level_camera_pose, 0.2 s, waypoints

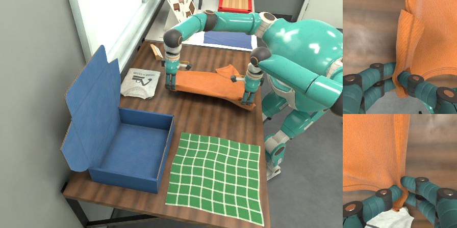R 12 734 890, 0 100 1, -19 1 -98, 0, tips 0 -5 141, 12 9 145, -12 9 145. L 324 730 796, 2 99 13, 21 -14 97, 0, tips 0 5 142, 12 -10 145, -12 -9 145. Base. Camera 825, 1 72 70, 100 -1 0
R503683473500600501481501402000t500500500i500500500m500500500 L581683449502599513521486597000t500500500i500500500m500500500 B500500500

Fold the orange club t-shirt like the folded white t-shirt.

R503684473500600500481500402000t500523485i500478489m500478488 L581683449502599513521487597000t500478486i500522488m500521489
